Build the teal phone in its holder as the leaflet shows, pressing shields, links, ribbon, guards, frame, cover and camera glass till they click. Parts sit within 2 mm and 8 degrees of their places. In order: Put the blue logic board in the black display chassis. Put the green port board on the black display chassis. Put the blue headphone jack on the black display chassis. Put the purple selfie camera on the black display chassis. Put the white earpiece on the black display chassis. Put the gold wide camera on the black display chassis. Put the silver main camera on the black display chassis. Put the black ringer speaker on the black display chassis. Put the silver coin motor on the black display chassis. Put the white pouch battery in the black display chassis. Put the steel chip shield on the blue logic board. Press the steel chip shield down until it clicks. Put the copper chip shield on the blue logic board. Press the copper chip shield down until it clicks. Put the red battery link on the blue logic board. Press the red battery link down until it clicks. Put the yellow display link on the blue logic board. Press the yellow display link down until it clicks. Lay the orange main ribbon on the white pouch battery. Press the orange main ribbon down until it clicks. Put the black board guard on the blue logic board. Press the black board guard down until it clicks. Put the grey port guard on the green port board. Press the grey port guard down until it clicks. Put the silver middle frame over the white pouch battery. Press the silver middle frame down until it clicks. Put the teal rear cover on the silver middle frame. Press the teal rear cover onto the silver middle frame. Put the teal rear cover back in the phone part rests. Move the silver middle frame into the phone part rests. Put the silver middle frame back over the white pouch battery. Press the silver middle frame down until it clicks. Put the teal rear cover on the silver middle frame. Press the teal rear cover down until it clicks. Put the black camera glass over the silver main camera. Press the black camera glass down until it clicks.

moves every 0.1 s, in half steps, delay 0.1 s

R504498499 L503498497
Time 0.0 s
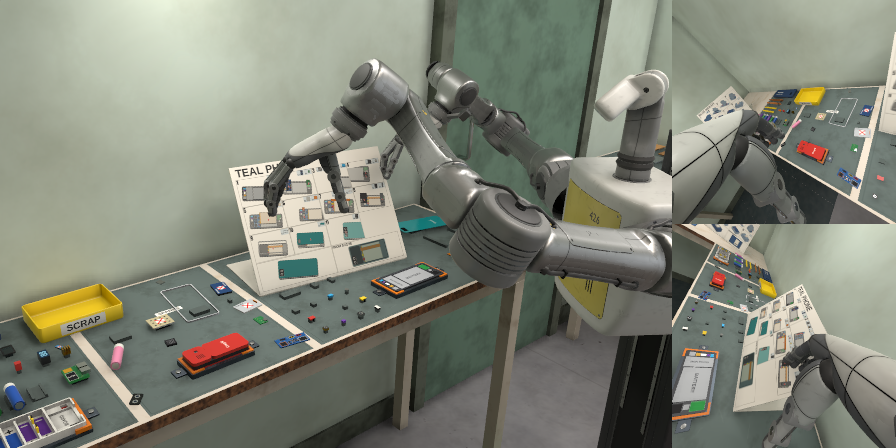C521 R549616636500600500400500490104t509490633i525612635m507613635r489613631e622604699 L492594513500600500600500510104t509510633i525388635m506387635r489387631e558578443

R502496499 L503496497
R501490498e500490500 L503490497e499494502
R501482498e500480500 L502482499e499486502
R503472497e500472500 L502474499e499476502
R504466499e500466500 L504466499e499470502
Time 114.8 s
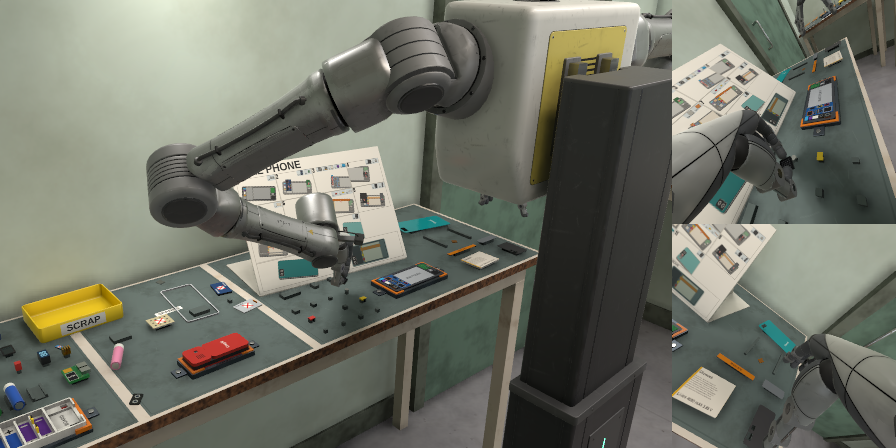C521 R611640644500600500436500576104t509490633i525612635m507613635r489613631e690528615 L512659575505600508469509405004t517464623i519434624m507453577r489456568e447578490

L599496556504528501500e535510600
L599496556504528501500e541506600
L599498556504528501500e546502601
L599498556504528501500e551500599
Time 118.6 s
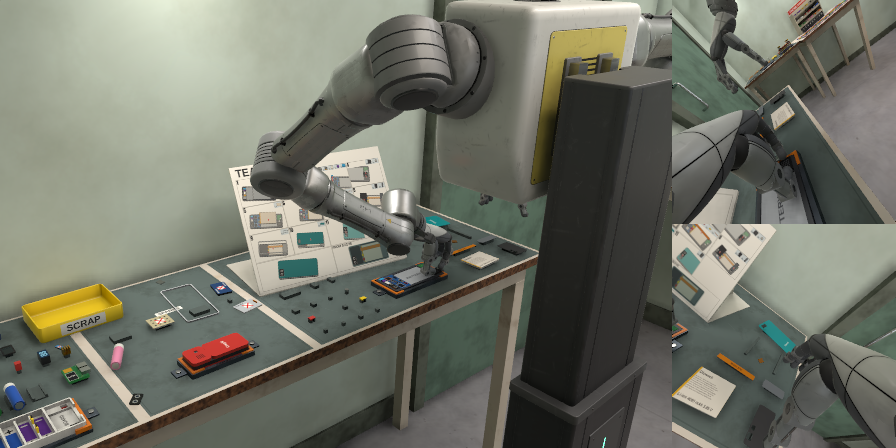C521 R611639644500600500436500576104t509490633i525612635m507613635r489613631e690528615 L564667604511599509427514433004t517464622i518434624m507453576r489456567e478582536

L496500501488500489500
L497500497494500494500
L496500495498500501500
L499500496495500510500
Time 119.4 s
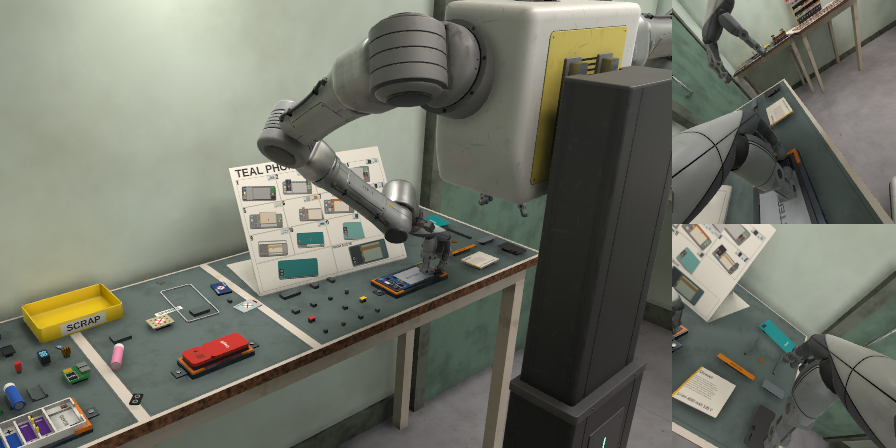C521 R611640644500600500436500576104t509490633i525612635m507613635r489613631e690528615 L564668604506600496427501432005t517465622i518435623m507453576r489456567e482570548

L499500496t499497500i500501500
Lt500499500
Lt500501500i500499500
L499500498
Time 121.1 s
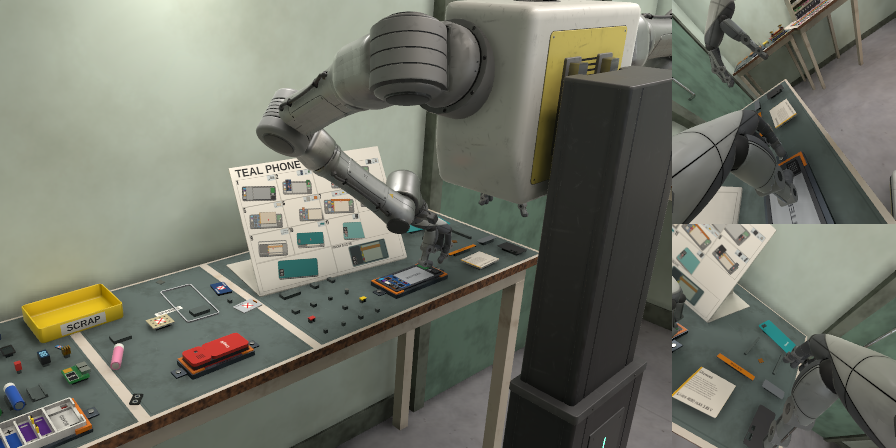C521 R611639644500600500436500576104t509490633i525612635m507613635r489613631e690528615 L563662605502600498427500432011t517468622i518430624m507453578r489457569e480565549

L494478506503500503500m500500502r500500502
L497486503
hold
hold
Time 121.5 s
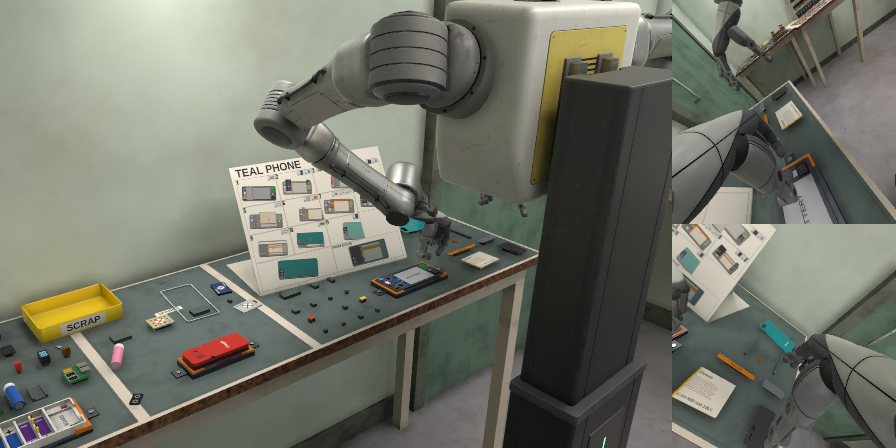C521 R611640644500600500436500576104t509490633i525612635m507613635r489613631e690528615 L562659606500600500427500432010t517468622i518430624m507453580r489457571e479563550

L499498496
hold
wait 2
L479500487t500499500i500501500
L456500478t501491498i502508497m500500499r500500499e468488483
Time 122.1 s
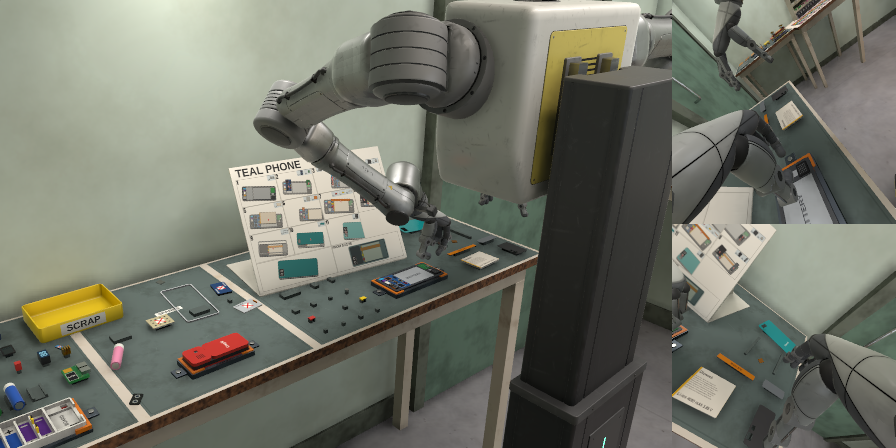C521 R611640644500600500436500576104t509490633i525612635m507613635r489613631e690528615 L561659606500600500427500432010t517468622i518430624m507453580r489457571e478563549

L426500464500502500500t500498500i500502500m500500501r500500501
L407500455500504500500t501493498i501506498m500499500r500499500
L397500452t499502501i499498502m500500501r500500501
L395500451500502500500i500499501
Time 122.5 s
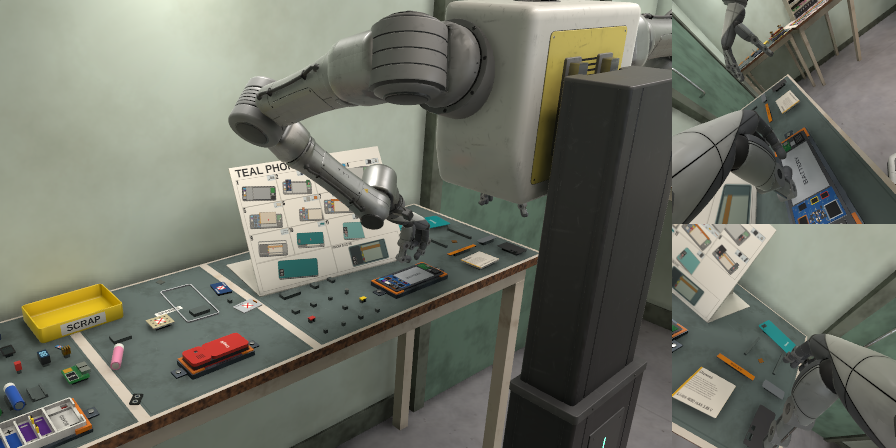C521 R611639644500600500436500576104t509490633i525612635m507613635r489613631e690528615 L543659598500600500426500433002t518462621i519435623m507453580r489456571e465559540

L397502452500502500500
L397502452500504500500
L399502451
L402500453498502501500
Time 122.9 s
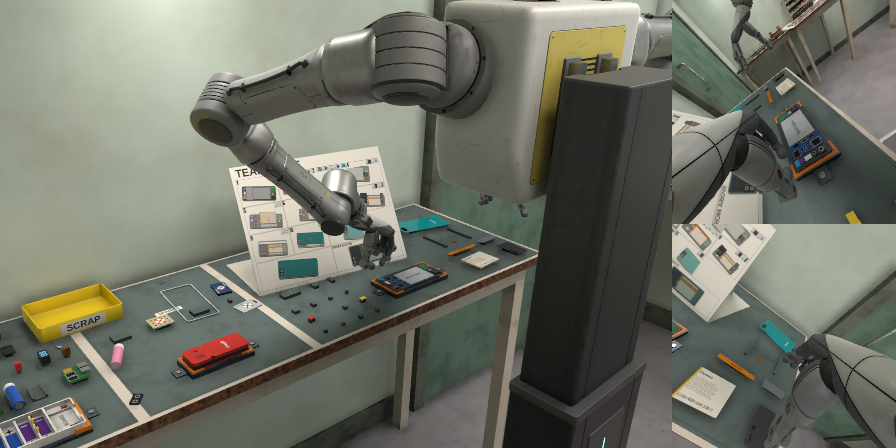C521 R611639644500600500436500576104t509490633i525612635m507613635r489613631e690528615 L522659589500600501425501434006t517465623i519433624m507453580r489457571e452555527

L421500461498502501500
L446500475
L468500485500502500500
L482500489
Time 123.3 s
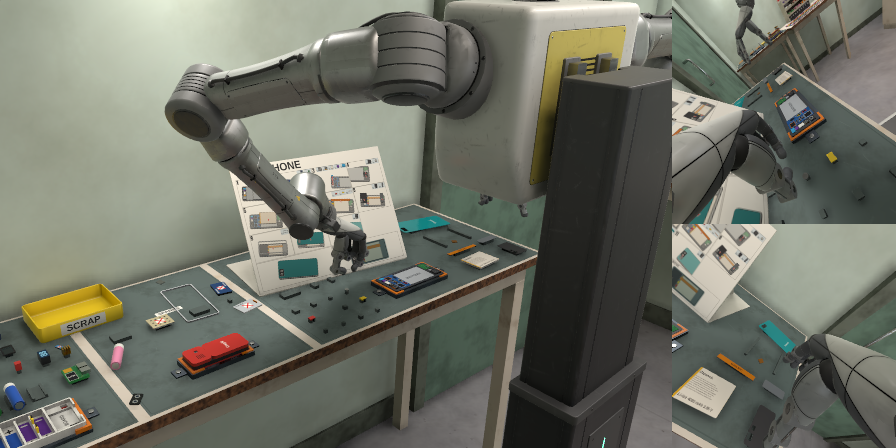C521 R611639644500600500436500576104t509490633i525612635m507613635r489613631e690528615 L509660584500600500424500435006t517465623i519433624m507453580r489457571e446552520

L489500493
L494500495
L497498497
hold
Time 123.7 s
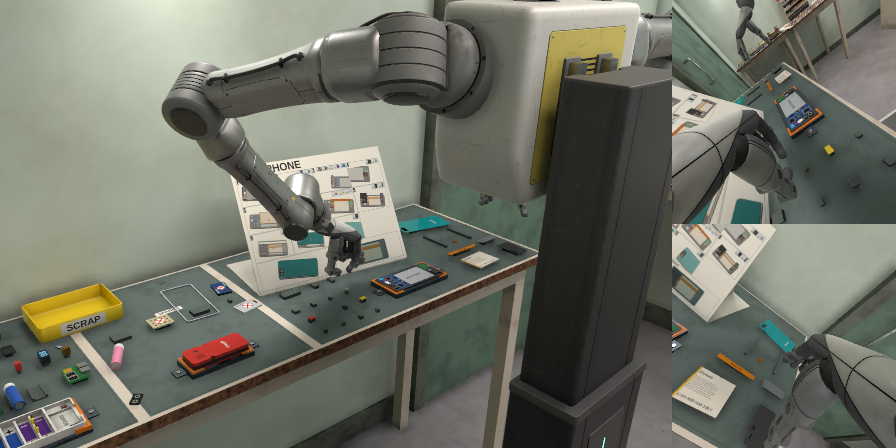C521 R611639644500600500436500576104t509490633i525612635m507613635r489613631e690528615 L508660583500600500424500435006t517465623i519433624m507453580r489457571e445551519

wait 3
L504508493
L509520487
L513532481
L513536481
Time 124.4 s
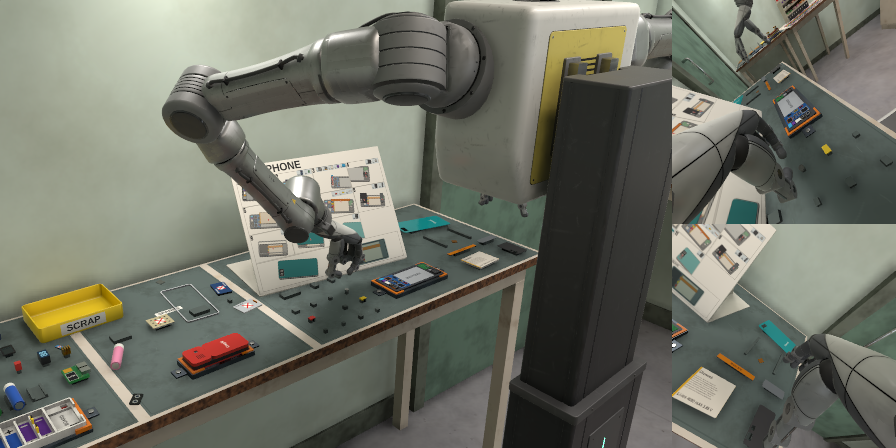C521 R611640644500600500436500576104t509490633i525612635m507613635r489613631e690528615 L509663582500600500424500435006t517465623i519433624m507453580r489457571e446555518

L509532487
L503522495
L499510498
L501506498
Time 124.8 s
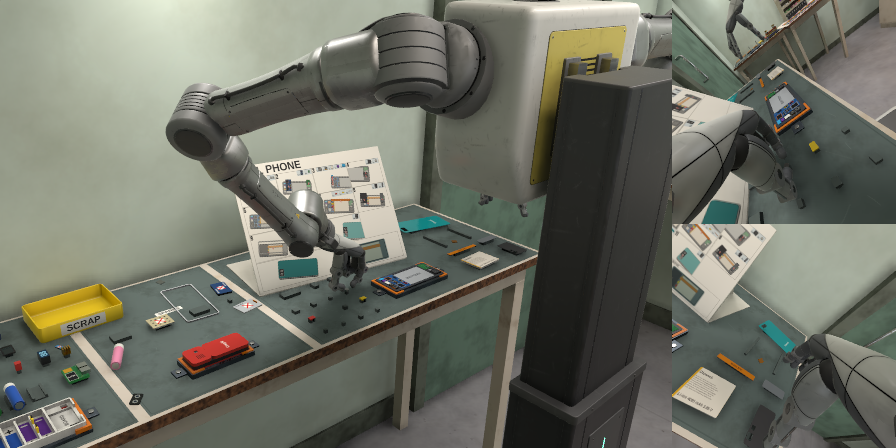C521 R611639644500600500436500576104t509490633i525612635m507613635r489613631e690528615 L510669580500600500424500435006t517465623i519433624m507453580r489457571e447560517

hold
hold
hold
L497498497
Lt501498500i500502500
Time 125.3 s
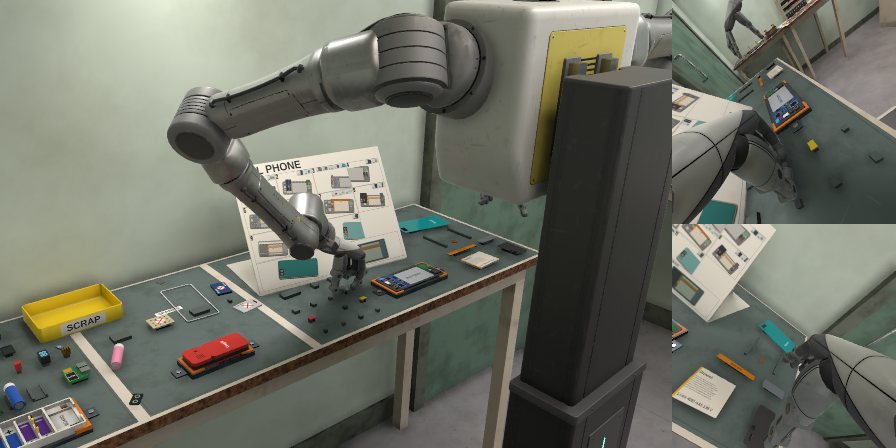C521 R611639644500600500436500576104t509490633i525612635m507613635r489613631e690528615 L510669580500600500424500435006t517465623i519433624m507453580r489457571e447561516

Lt501495500i500505500
L499498498t501495500i500505500
Lt501495500i501506500
Lt501495500i501506500
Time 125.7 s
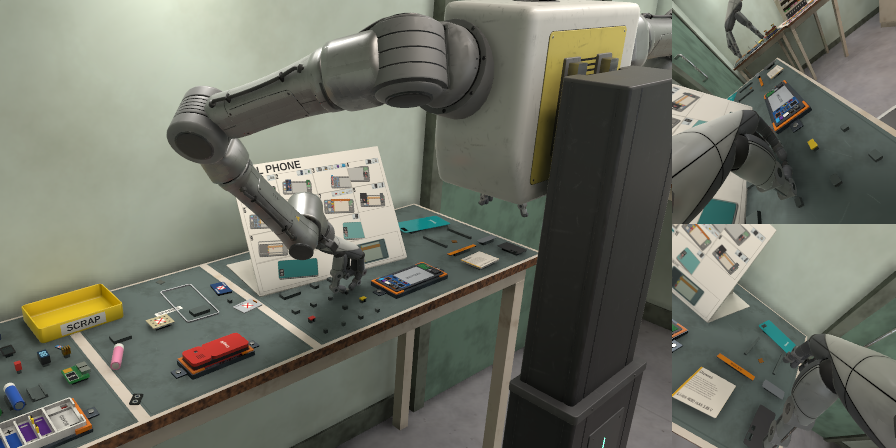C521 R611639644500600500436500576104t509490633i525612635m507613635r489613631e690528615 L510669580500600500424500435000t518461623i519438624m507453580r489457571e447560516

Lt501495500i501506500
Lt500498499i500502499
Lt500497498i500502498m500500498r500500498
Lm500500497r500500497
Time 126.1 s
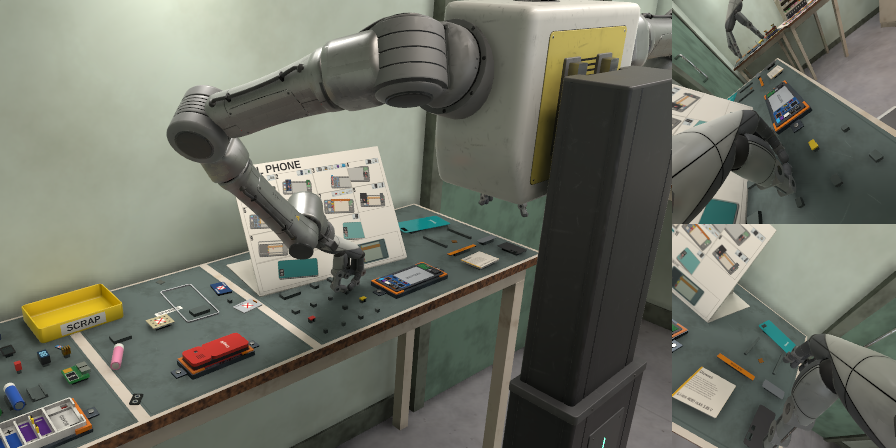C521 R611639644500600500436500576104t509490633i525612635m507613635r489613631e690528615 L510669580500600500424500435000t518459623i519440625m507453580r489457571e447560516

L499496498
L499492498m500500498r500499498
L499486496
L501480496
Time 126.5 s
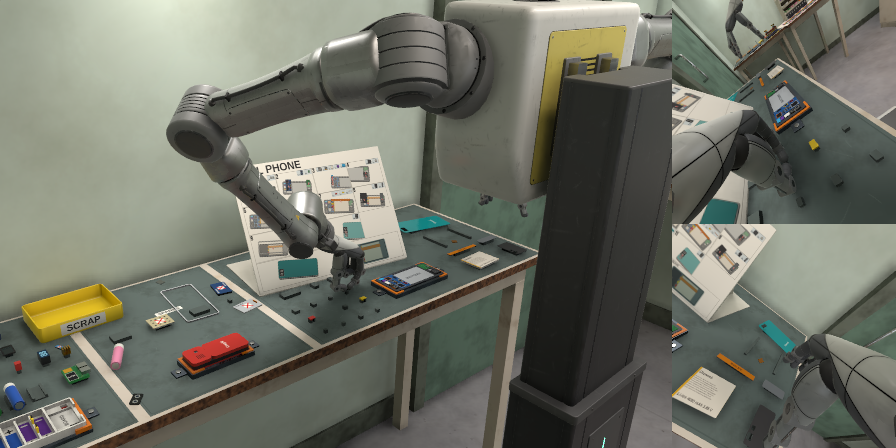C521 R611640644500600500436500576104t509490633i525612635m507613635r489613631e690528615 L510668580500600500424500435000t518459622i519440624m507453577r489456568e447559516

L504474499499500498500
L510470505499500496500
L530476516498498492500
L552486528498496488500
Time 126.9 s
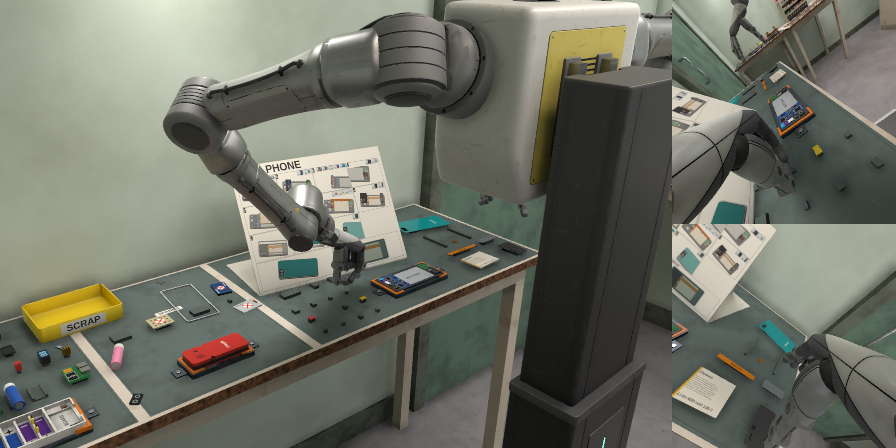C521 R611639644500600500436500576104t509490633i525612635m507613635r489613631e690528615 L511663581502600499424501435000t518459622i519440624m507453577r489456568e447556519

L573492540498494486500
L585496545498494486500
L592498547497494484500
L592500549497494484500
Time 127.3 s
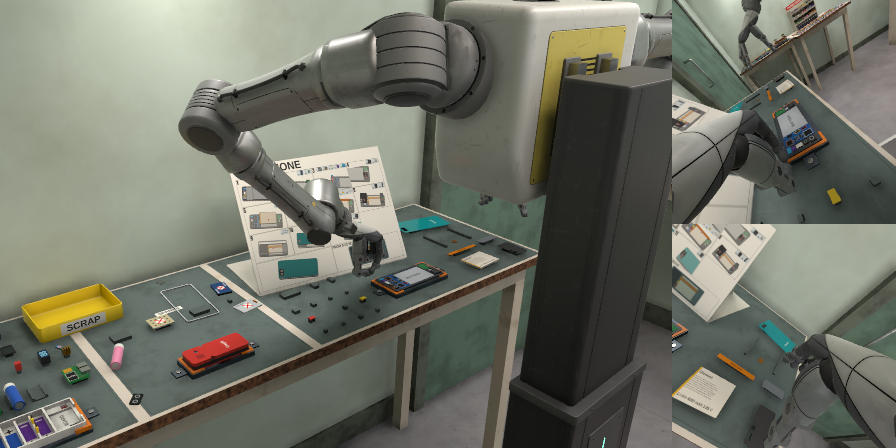C521 R611640644500600500436500576104t509490633i525612635m507613635r489613631e690528615 L527662589512599497427507432000t518459622i519440624m507453577r489456568e454562527

L592498549497494484500
L592498549497494484500
L590498548495492485500
L587498547495492485500
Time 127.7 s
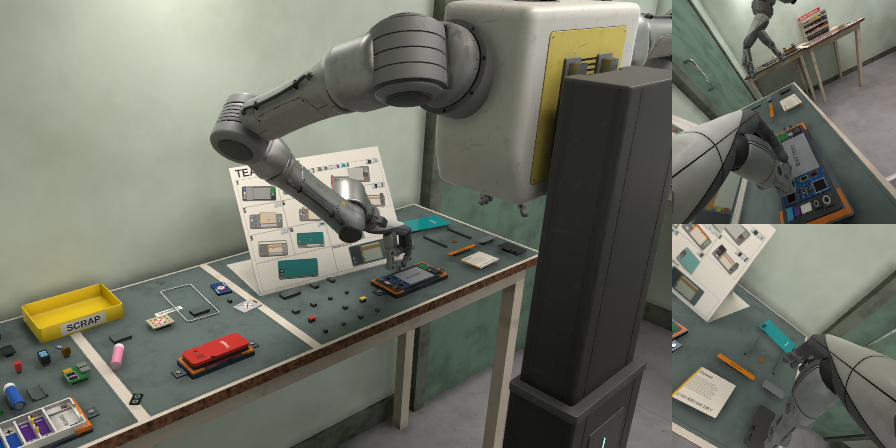C521 R611639644500600500436500576104t509490633i525612635m507613635r489613631e690528615 L547662600523597494431513429000t518459622i519440624m507453577r489456568e467568537

L569500535498494488500
L547502523500496492500
L524502511501498496500
L512502505
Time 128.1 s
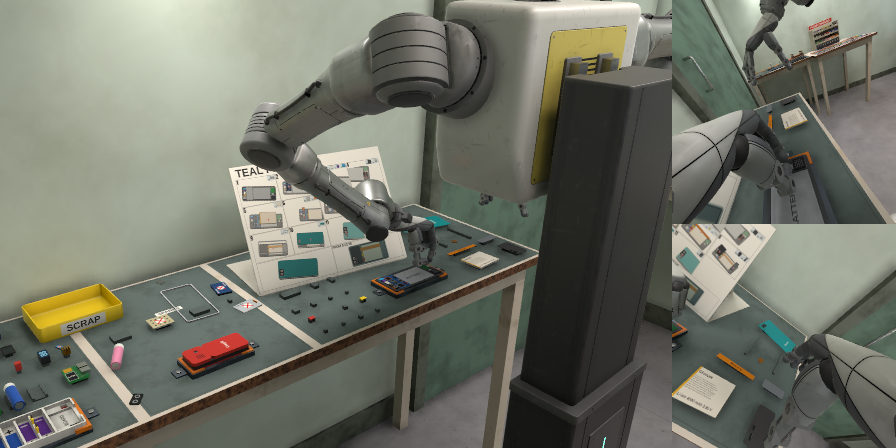C521 R611640644500600500436500576104t509490633i525612635m507613635r489613631e690528615 L560663607531595493435516426000t518459622i519440624m507453577r489456568e475572541

L504504501501500498500
hold
hold
L501500496
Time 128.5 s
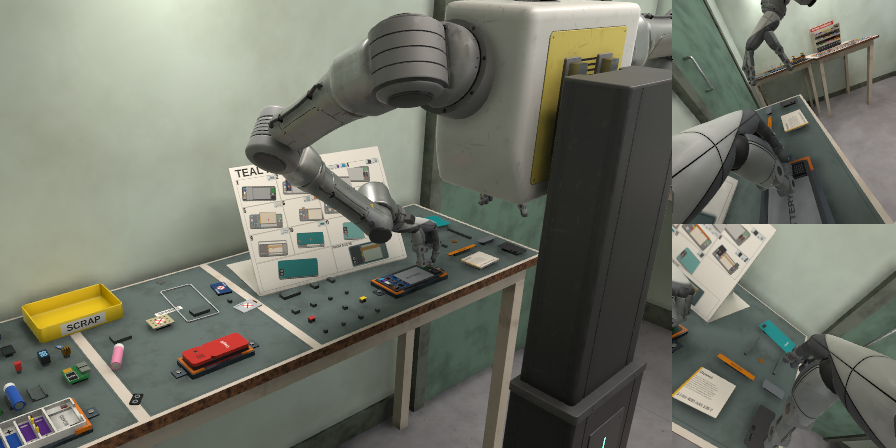C521 R611639644500600500436500576104t509490633i525612635m507613635r489613631e690528615 L561663607532594493435517426000t518459622i519440624m507453577r489456568e476573542

hold
hold
L499498498
hold
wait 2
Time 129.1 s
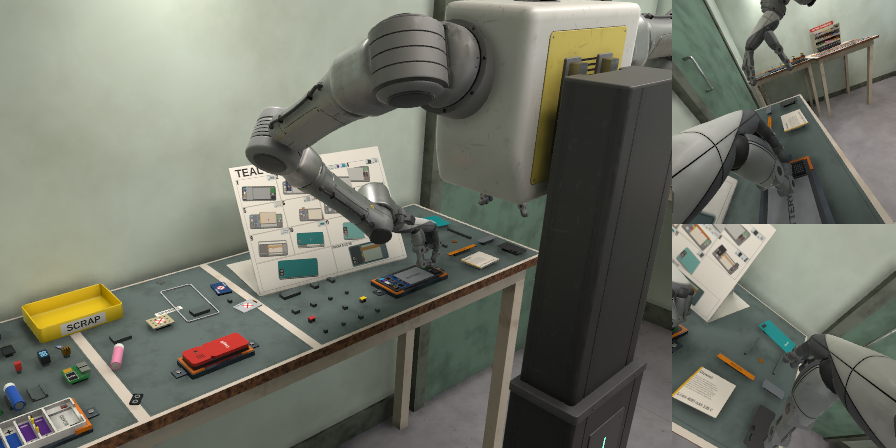C521 R611640644500600500436500576104t509490633i525612635m507613635r489613631e690528615 L561664607532594493435517426000t518459622i519440624m507453577r489456568e476573541

L501504498499500502500
L501510498
L499514498499500502500
L499512496
L499508496
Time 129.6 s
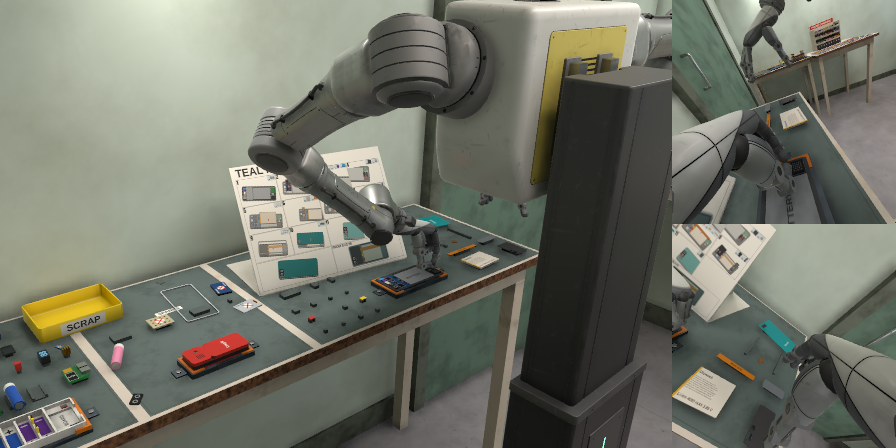C521 R611640644500600500436500576104t509490633i525612635m507613635r489613631e690528615 L561666607531595492435515426000t518459622i519440624m507453577r489456568e477574542

L499506498
L498504501
L496500501502500501500
L499500498512498511500
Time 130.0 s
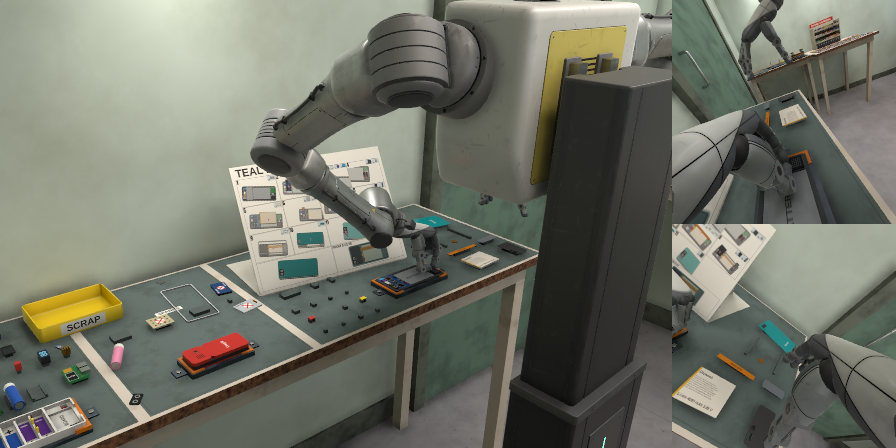C521 R611639644500600500436500576104t509490633i525612635m507613635r489613631e690528615 L561667608531595492434515426000t518459622i519440624m507453577r489456568e478574542

L502500493522498518500
L501498489523498520500e495548456
L499498490518498518500e500532473
L501500496506498519500
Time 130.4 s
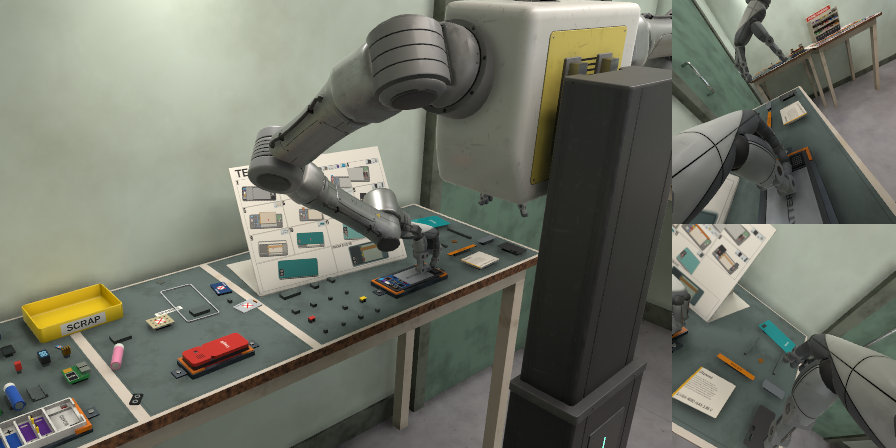C521 R611639644500600500436500576104t509490633i525612635m507613635r489613631e690528615 L561668607519598505433517427000t518459622i519440624m507453577r489456568e476583534

L504502499496500522500t500499500m500500499
L506502500492500521500t500499500r500500499
L506502498491500519500
Li500501500
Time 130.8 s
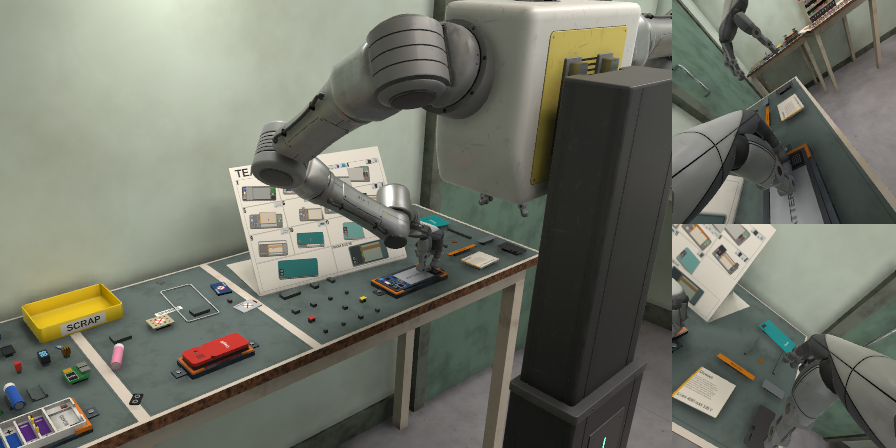C521 R611640644500600500436500576104t509490633i525612635m507613635r489613631e690528615 L561668608505600503432506427000t518459622i519440623m507453576r489456567e480576542

hold
Lt500499500
Lt500501500i500499500
hold
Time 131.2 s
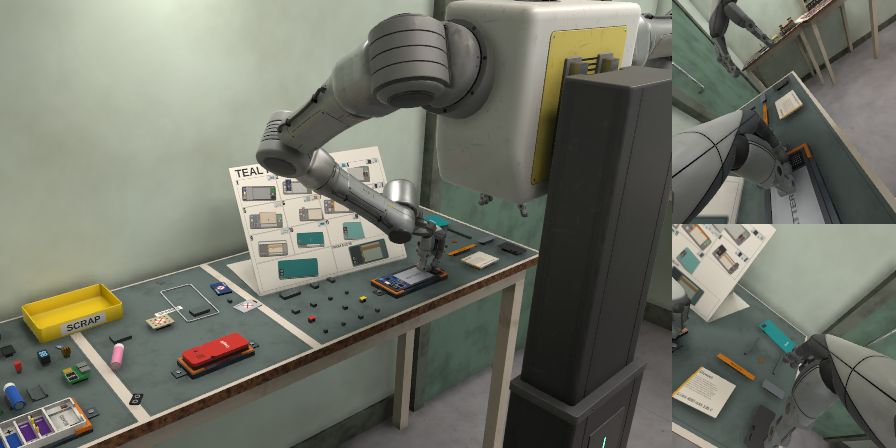C521 R611639644500600500436500576104t509490633i525612635m507613635r489613631e690528615 L561668608502600502432503427000t518459622i519440623m507453576r489456567e480575543

Lt500502500i500499500
Li500498500
Lt499505500i499496500
Lt499506501i499494501
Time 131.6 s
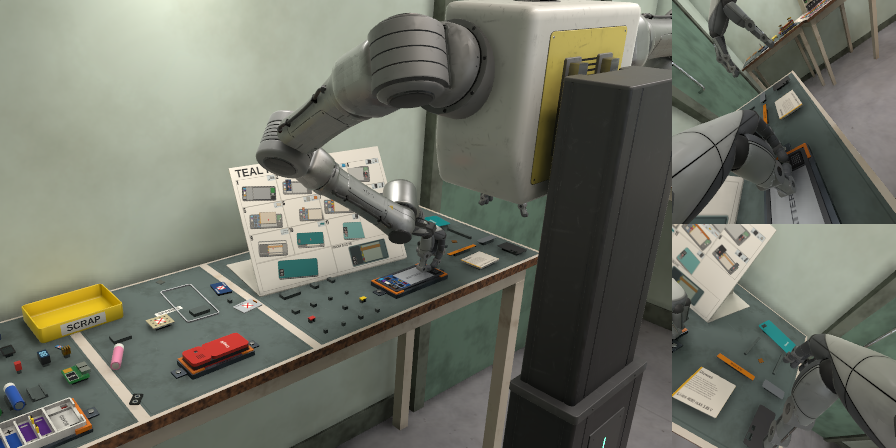C521 R611640644500600500436500576104t509490633i525612635m507613635r489613631e690528615 L561668607502600502432503427000t518460622i519440623m507453576r489456567e480575543

Lt499506501
Lt499505501i499496501
Li499497501
L499494498501500502500
